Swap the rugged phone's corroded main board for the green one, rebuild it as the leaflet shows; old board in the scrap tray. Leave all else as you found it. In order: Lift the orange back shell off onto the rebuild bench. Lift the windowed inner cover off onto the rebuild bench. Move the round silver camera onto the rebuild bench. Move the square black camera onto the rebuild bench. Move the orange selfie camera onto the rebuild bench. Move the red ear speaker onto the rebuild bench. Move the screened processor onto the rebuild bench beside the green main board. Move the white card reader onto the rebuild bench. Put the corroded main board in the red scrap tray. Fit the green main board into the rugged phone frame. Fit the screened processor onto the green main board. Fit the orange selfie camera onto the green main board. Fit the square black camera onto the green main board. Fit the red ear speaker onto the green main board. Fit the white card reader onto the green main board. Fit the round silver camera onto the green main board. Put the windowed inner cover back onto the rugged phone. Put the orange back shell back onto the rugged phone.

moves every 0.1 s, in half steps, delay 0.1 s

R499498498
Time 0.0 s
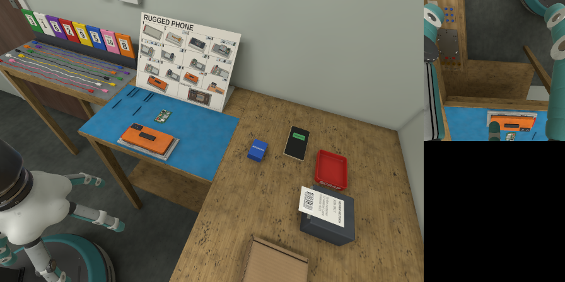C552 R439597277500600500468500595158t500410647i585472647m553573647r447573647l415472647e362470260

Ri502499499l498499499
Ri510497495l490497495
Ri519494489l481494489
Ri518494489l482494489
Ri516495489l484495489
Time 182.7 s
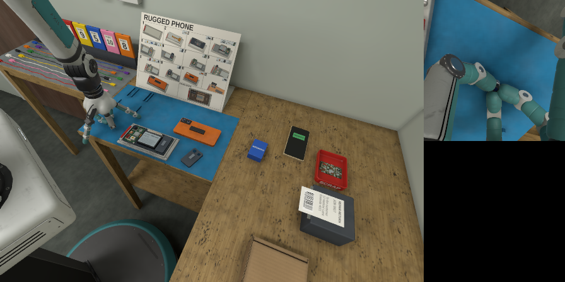C552 R408647385500600500436500577006t500489633i601467639m507509633r494508632l396466637e408491344

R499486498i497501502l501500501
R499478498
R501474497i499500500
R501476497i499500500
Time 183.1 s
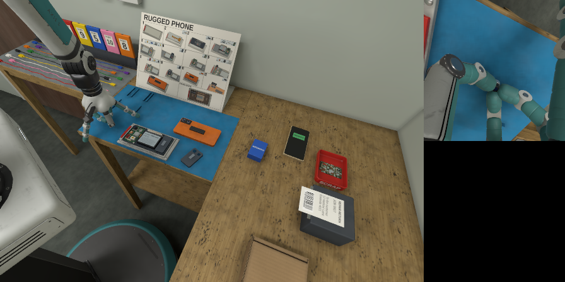C552 R408645385500600500436500577005t500489633i598468641m507509633r494508632l399467639e407489343

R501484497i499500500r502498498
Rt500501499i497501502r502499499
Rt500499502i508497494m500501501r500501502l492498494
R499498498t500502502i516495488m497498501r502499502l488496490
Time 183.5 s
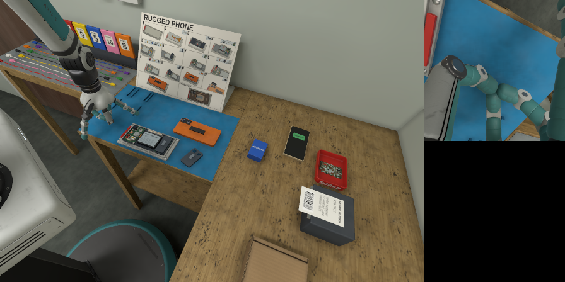C552 R408641385500600500436500577002t500492631i596469642m507507632r494506631l399467639e407487341

Rt500503502m496497501r503497503
Rt500504501m495496501r504496502
Rt500495500m501503499r499504499l497499497
R501496497t500491499m503506497r497508497
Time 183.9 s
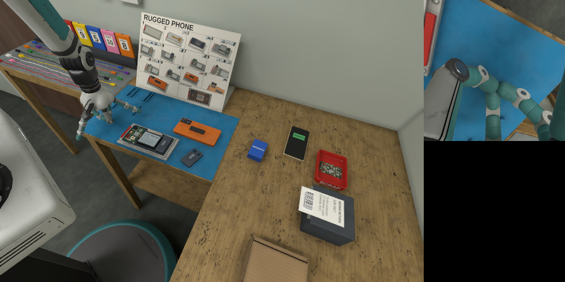C552 R408641385500600500436500577000t500493634i612464630m506506636r494505636l388464630e407487341

R501492497t500488499m505510498r495510497
R501492497t500488500m506510499r493511499l498499498
R501492497t500488500m507510500r493510500
R501492497t500488500m507510500r493510500
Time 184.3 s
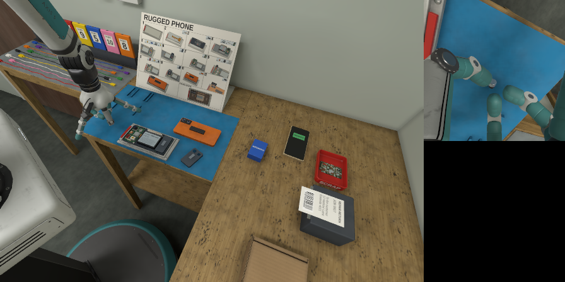C552 R408640385500600500436500577023t500480633i612463630m512516633r489515632l389464631e407486340

R499492498l499500499
hold
hold
R501498497r499501500l499500499
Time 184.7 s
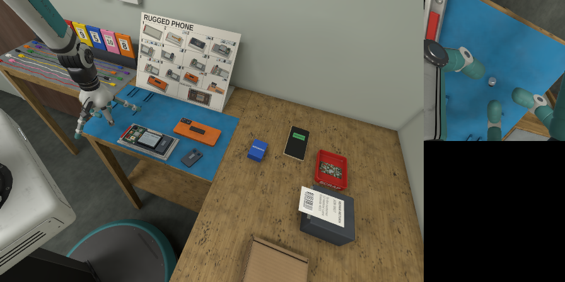C552 R408639385500600500436500577043t500470633i612463630m517524633r483523632l388464630e407486339

hold
R501498497500504500500t500501500m498497500r502497500
R499498498500512500500t500505500m497496500r503496500
R500498500500526500500t500506500m497496500
R500498500500544500500t500506500m497495500r503496500
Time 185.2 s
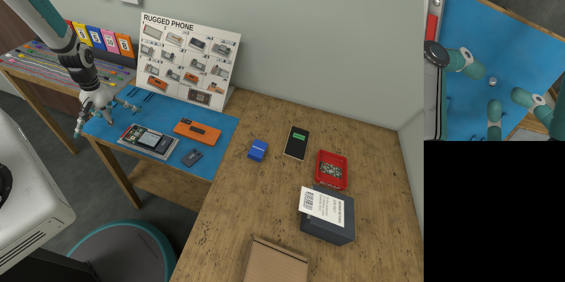C552 R408639385500600500441500581038t500472633i612463630m516522633r485521633l389464631e407486339

R501498502500562500500t500505500m497496500r503496500
R501498502500574500500t500502498m498498498r502498499l499500499
R501498502500580500500t500508495i496501503m495494495r505494496l501500501
R501498502500584500500t500500499i501500499m500499500r500499500l498499498
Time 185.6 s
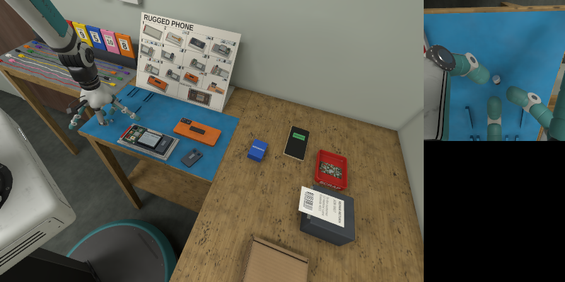C552 R408639386500600500484500599028t500478632i612464630m513518632r487518632l389464631e407486340

R502498504502584499500t500504498i498501501m498496498r502497498l499500499
R502498504502584499500t500498503i503499498m501502502r498502502l498499498
R501498502500584500500
R501498502500584500500m501502502r499502502l498499497
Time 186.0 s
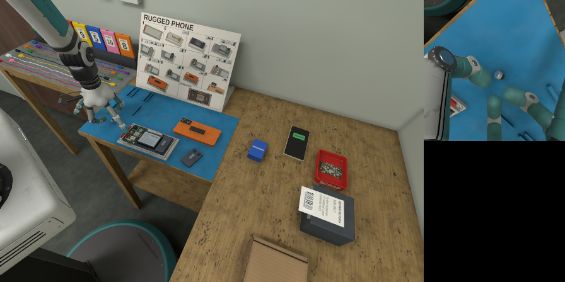C552 R409639387501600500544500590023t500481631i612464630m511515631r488516631l389464631e407486340

R500498504500584500500l498500498
R499498503500584500500l498500498
R501498502500582500500
R501498502502582499500l496499496
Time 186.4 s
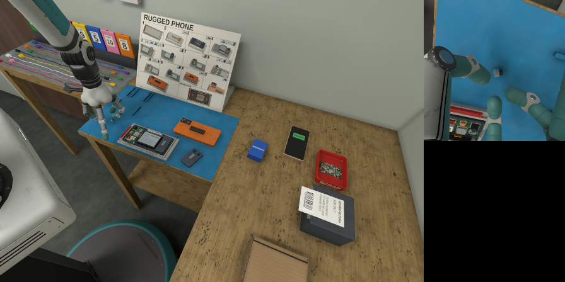C552 R409639388500600499584500554026t500479633i613463629m512517633r488517633l390464631e408487340

R502498504502584499500
R502498504501584502500
R502498504501584502500
R501498502500584500500
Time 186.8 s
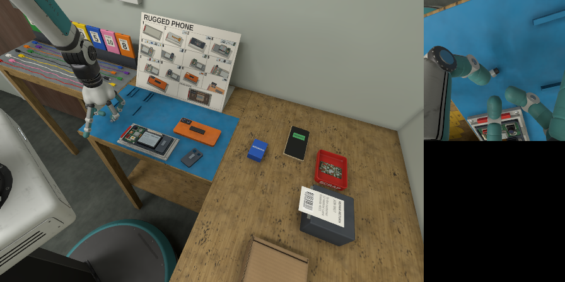C552 R409639389500600500600500495026t500479633i613463629m512517633r488517633l389464631e408487341

R499498503499584498500
R499498503500582500500
R501500502502576499500
R501502502502568499500
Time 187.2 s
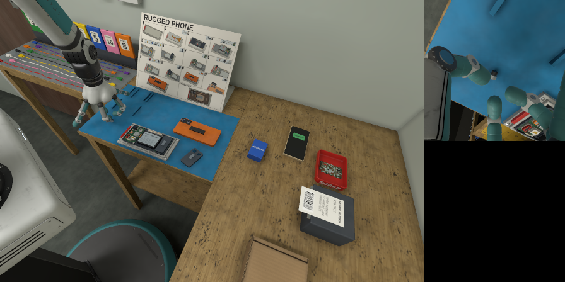C552 R409639390500600499579500439026t500479633i613463629m512517633r488517633l389464631e408487341

R500504500500552500500
R500506500500534500500
R502506499500518500500
hold
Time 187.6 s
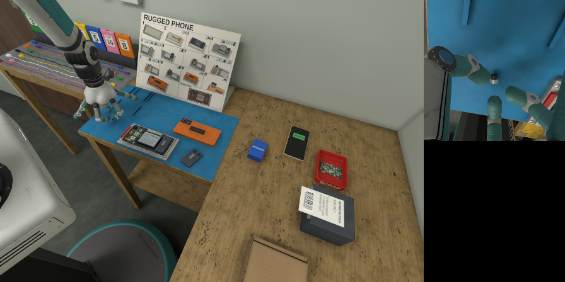C552 R409641391500600500548500412026t500479633i613463629m512517633r488517633l389464631e408488342

hold
hold
R500502500
R500508504
R499514507500498500500
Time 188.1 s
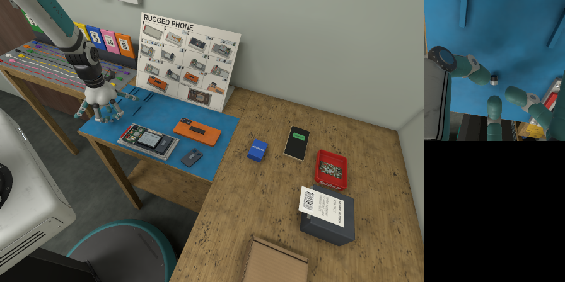C552 R409641391500600500547500412026t500479633i613463629m512517633r488517633l389464631e408489343

R501516506
R501512502
R500506500
R500502496
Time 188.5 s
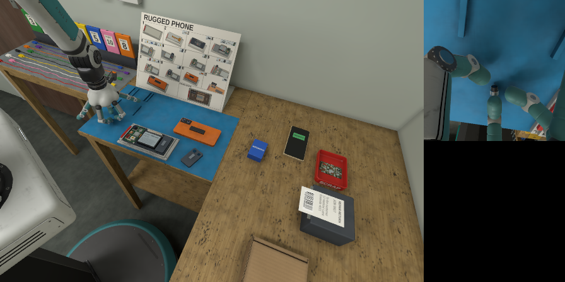C552 R409645393500600499548499412026t500479633i613463629m512517633r488517633l389464631e408492345

hold
R500500496
hold
hold
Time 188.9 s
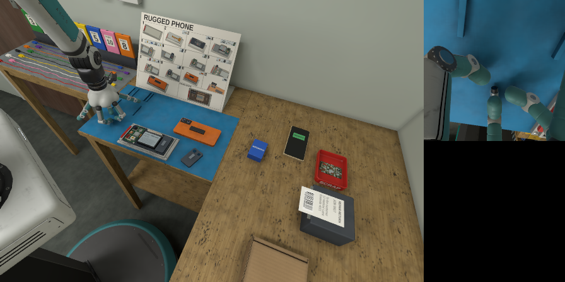C552 R409645393500600499548500412026t500479633i613463629m512517633r488517632l389464631e408492346

R501500497
hold
hold
hold
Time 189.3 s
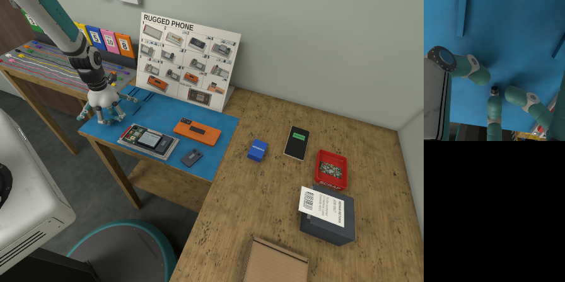C552 R409645393500600499548499412026t500479633i613463629m512517633r488517632l389464631e408492346

Rr499500501
R500500496
hold
R499498494
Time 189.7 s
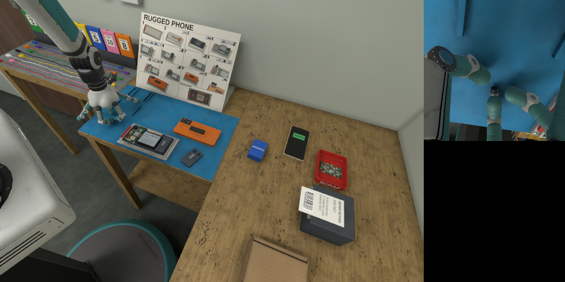C552 R409645392500600499548499412025t500479633i613463629m512517633r488516632l389464631e408492346

R499498494
R499498494r499502502
hold
R500498496
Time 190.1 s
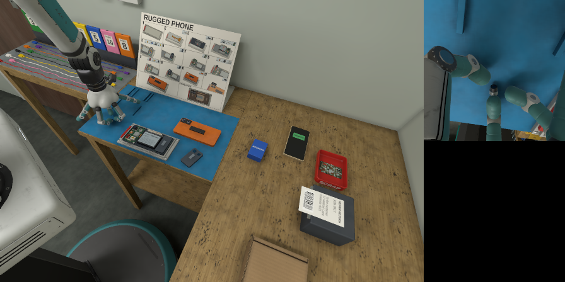C552 R409645392500600500548500412025t500479633i613463629m512517633r488516632l389464631e408492345

R500500496
R500500496r500502501
hold
hold
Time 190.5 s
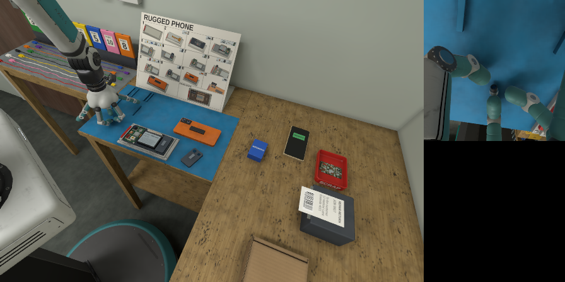C552 R409645391500600499548500412026t500479633i613463629m512517633r487517633l389464631e408492345

hold
hold
hold
hold
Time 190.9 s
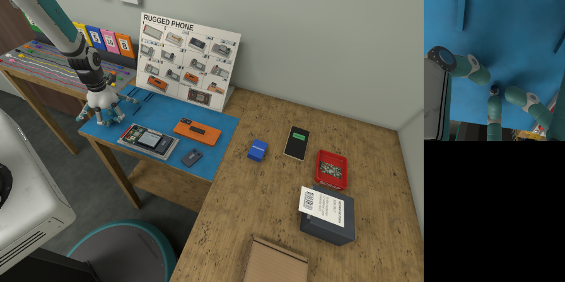C552 R409645391500600499548499412026t500479633i613463629m512517633r488517633l389464631e408492345

R501500497
R500500496
hold
R500500496
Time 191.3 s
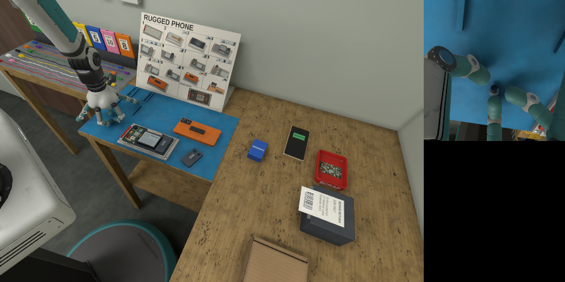C552 R409645391500600499548499412026t500479633i613463629m512517633r488517632l389464631e408492345

R502500495
R501500493
R499500494r500499500
R498500496
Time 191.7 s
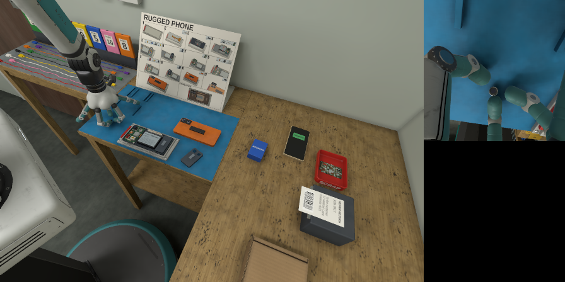C552 R409646390500600499548499412027t500479633i613463629m512517633r487518633l389464631e408492345

R500500496r500499499
R500500496
R500500496
hold
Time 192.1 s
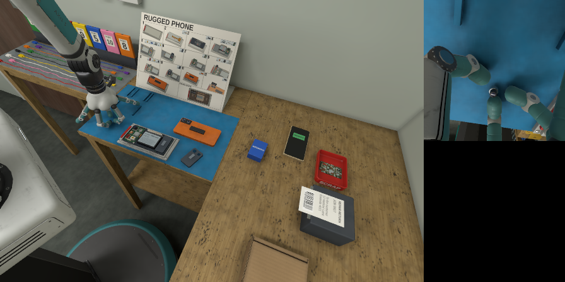C552 R409646390500600499548500412026t500479633i613463629m512517633r488517633l389464631e408492345

R500500496
R499498494
R501498493
R501498493
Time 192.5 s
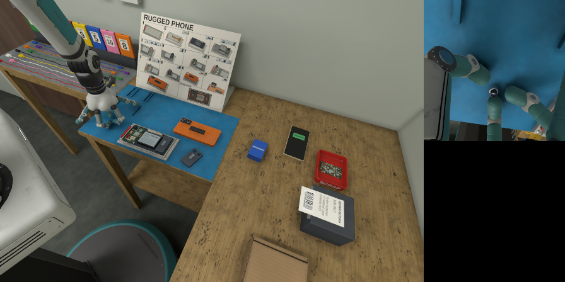C552 R409646389500600499548500412026t500479633i613463629m512517633r488517633l389464631e408492345

R501498493
R498496492
R498492492
R499488494
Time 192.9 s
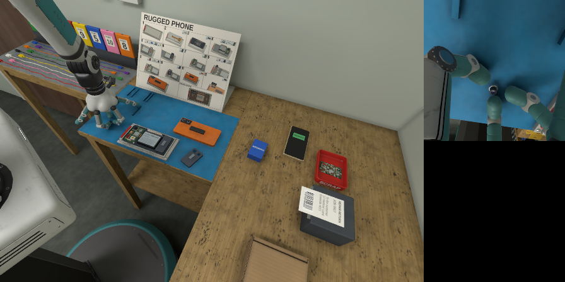C552 R409646388500600500548500412026t500479633i613463629m512517633r488517633l389464631e408491345

R500484496
R501480497
R501480497
R501480497
